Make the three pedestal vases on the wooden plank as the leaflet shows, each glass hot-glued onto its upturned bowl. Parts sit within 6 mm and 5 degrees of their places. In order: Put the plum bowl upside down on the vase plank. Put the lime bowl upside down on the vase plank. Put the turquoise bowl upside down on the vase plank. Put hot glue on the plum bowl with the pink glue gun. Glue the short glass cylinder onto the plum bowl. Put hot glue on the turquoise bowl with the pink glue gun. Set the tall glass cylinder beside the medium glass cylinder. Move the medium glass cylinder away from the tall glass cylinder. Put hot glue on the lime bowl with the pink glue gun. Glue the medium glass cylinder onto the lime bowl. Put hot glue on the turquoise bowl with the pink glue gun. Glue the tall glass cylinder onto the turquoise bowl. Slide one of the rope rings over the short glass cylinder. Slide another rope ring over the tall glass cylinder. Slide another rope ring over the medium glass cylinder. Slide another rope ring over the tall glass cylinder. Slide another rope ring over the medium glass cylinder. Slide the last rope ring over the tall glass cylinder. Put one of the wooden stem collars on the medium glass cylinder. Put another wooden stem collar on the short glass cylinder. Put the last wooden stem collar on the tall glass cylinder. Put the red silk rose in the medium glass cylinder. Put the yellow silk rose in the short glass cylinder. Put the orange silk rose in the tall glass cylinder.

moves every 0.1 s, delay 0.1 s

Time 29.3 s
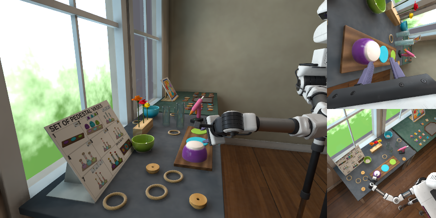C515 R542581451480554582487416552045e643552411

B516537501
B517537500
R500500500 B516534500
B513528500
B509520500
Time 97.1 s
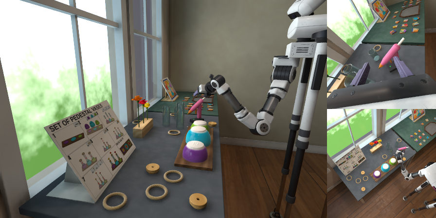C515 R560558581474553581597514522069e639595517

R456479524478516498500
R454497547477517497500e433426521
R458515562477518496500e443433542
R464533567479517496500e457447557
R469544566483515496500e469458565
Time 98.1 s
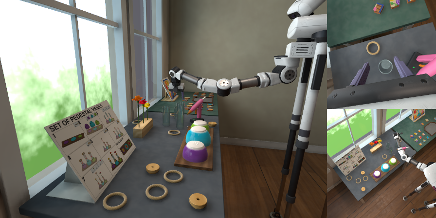C515 R528576626514591540595499470069e593541551

R498507504500500501500
hold
R500502500
hold
hold
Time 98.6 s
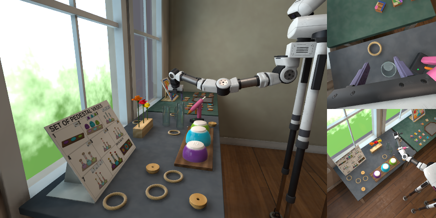C515 R527579628513591540595500470069e593541555

R500503497500500500516
R501506493
R502513488
R503520485
R503529487
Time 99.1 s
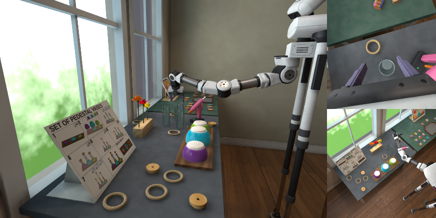C515 R527583624513591540595500470085e594544552

R502532491
R500532496
R500528499e503509499
R500520500
R500512499
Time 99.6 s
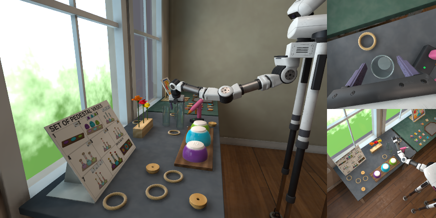C515 R528598621513591540595500470085e596552549

R500505500
R500502500
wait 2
R500500500500500500460
R500500500500500500460
R500500500500500500460
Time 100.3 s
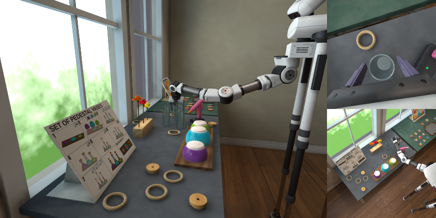C515 R528600621513591540595500470084e596553549

R500500500500500500460
R500500500500500500460
R500500500500500500490
R500497500500500500490
R500491500500500500490
R498477496500498500500
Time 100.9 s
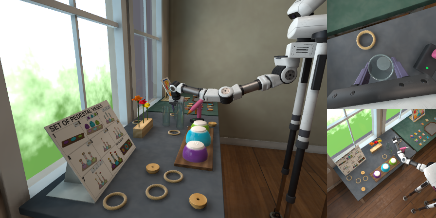C515 R528600621513591540595500470055e596553549

R496461490500495500500
R492446479500491500500
R488436469500486500500e494479474
R484430459500482500500e494474470
R482429453500480500500e495471471
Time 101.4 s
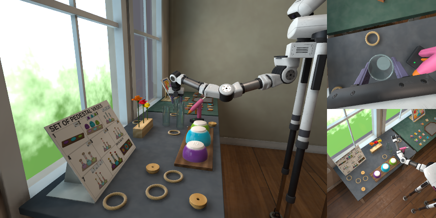C515 R525579613507591541598500482055e594547542

R482435446501480500500e497474471
R482446438500479500500e500477468
R485462429500479500500e505486461
R491476421500478500500e511498455
R500488415500478500500e518509449
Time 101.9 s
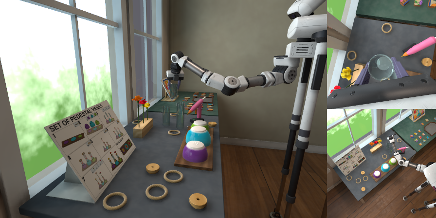C515 R516548583491591541598500520055e594535525

R510495413500479500500e525518447
R517499412500479499500e530520448
R520500412500479499500e533518451
R522503412500479499500e537510449
R523508413500479499500e540510452
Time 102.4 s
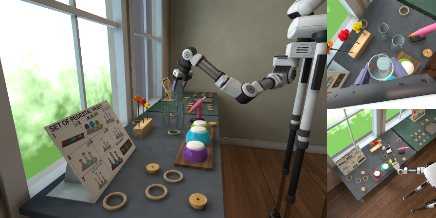C515 R521545538476591535583500556055e607543498

R523515414500478500500e541516460
R523524417500478500500e541523470
R523532420500479500500e541525476
R523537421500479499500e540525481
R522537425500481499500e536523486
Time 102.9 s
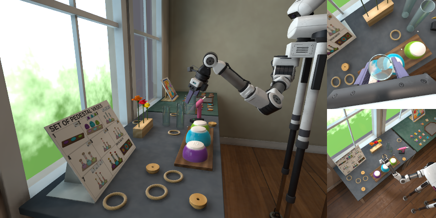C515 R534555494464590524556500583055e629552479

R521533433500483500500e531519490
R517526447499487500500e523512493
R511517465499492500500
R505509481499496500500
hold
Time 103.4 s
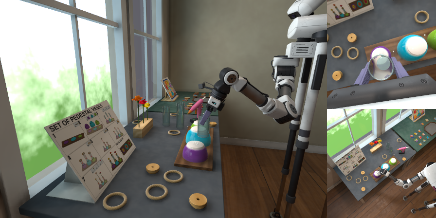C515 R543570464460591513532500595055e644561474

hold
hold
hold
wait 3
R497501501
R492504502
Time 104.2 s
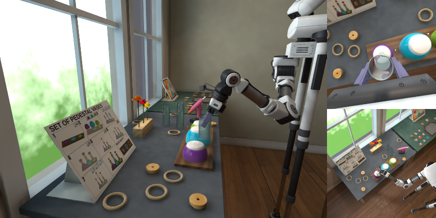C515 R544571462460591512530500595055e644561474

R485508503
R481512504
R482514505
R487514504
R493512502
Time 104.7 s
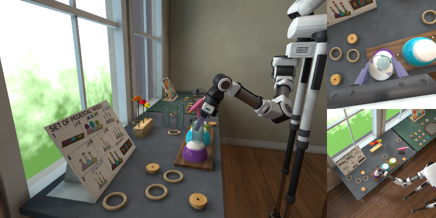C515 R536577464460591513530500595055e639561476

R497509500
R499505500
R500502500
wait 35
R500500500
R500498500e501497497
R500497501
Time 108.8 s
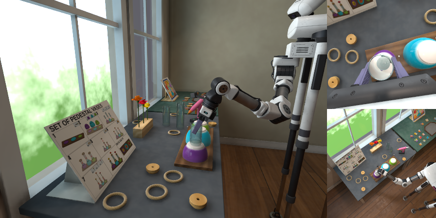C515 R535580464460591513530500595055e638562478

R501495501
R501494501
R500494500
R500496501
hold
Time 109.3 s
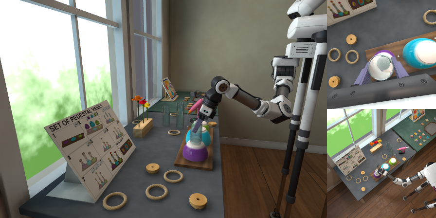C515 R535579464460591512530500595055e639561477

hold
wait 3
R500499500
R500501500
R501502500
R501502500
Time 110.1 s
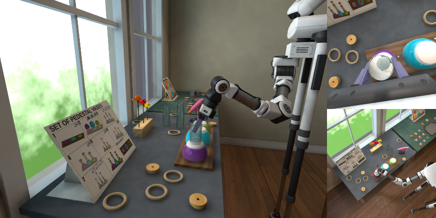C515 R534579465460591512530500595055e638561477

R501502500
R500501500
R500500500
hold
hold
R500501500500500500520
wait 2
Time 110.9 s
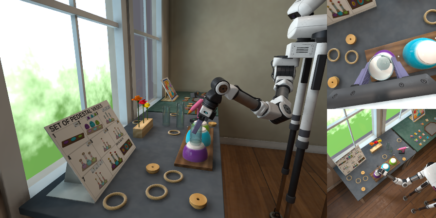C515 R535580464460591513530500595055e639562477

hold
hold
hold
R501497500
R501492500
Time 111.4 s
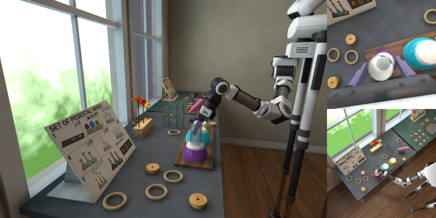C515 R535580465460591512530500595075e639562477

R502482499
R503472499
R504464499e497481492
R504461499e496478491
R503467499e496481494
